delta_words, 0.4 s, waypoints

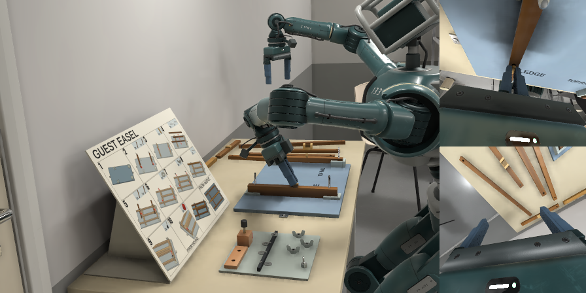R 204 271 1961, 1 100 1, -66 1 -75, 110. L 178 485 1410, 44 88 -15, 32 0 95, 6. Base. Camera 1323, -2 26 97, 100 6 0

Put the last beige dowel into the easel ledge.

R right 0 L left 12 up 30 near 5 tipaway 3 cw 3 tipleft 8 close 6 B500500500
